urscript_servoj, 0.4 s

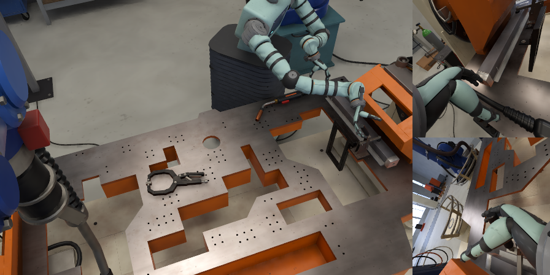R joints 77 44 -51 56 27 -91 -130, 790 -423 208, 94 -34 -4, -31 -78 -54, 81, tips 13 -7 104, 18 91 104, 3 86 105. L joints 61 12 -57 113 66 -141 156, 440 -84 93, -2 -30 -95, -95 -30 11, 71, tips 12 2 104, 18 -81 105, 3 -81 105. Torso joints 121. Base. Camera 823 -1705 1435, -39 54 -75, 85 52 -6
servoj([1.3449, 0.7740, -0.8846, 0.9740, 0.4794, -1.5920, -2.2621]) # right
rq_move(0) # right
set_thumb([0.013, -0.007, 0.104]) # right
set_index([0.018, 0.091, 0.104]) # right
set_middle([0.003, 0.086, 0.105]) # right
servoj([1.0725, 0.2017, -0.9993, 1.9736, 1.1571, -2.4581, 2.7295]) # left
rq_move(31) # left
set_thumb([0.012, 0.002, 0.104]) # left
set_index([0.018, -0.081, 0.105]) # left
set_middle([0.003, -0.081, 0.105]) # left
set_torso([0.121])
set_base([0.000, 0.000, 0.0000])

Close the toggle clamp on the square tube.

servoj([1.3938, 0.7269, -0.8988, 0.8860, 0.4731, -1.5630, -2.2943]) # right
rq_move(41) # right
set_index([0.018, 0.071, 0.109]) # right
set_middle([0.003, 0.085, 0.105]) # right
servoj([1.0703, 0.2126, -0.9999, 1.9760, 1.1500, -2.4385, 2.7188]) # left
set_thumb([0.012, 0.003, 0.104]) # left
set_index([0.018, -0.082, 0.105]) # left
set_middle([0.003, -0.082, 0.105]) # left
set_base([0.000, 0.000, -0.0006])
